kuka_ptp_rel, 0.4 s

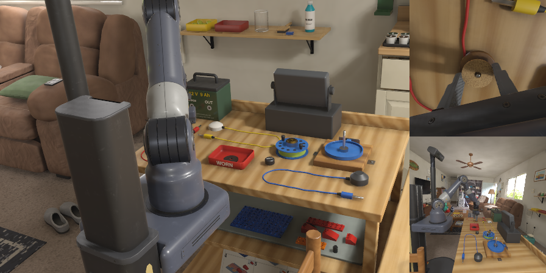R joints -34 48 88 0 43 4, 441 259 32, 0 0 -100, 50 -86 0, 49. Torso joints 552. Base. Camera -747 -672 751, 74 52 -43, 54 -84 -9

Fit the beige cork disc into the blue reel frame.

PTP_REL {A1 3.85, A2 -5.47, A3 1.50, A4 -0.05, A5 4.04, A6 -3.80}
GRIP(46.4)
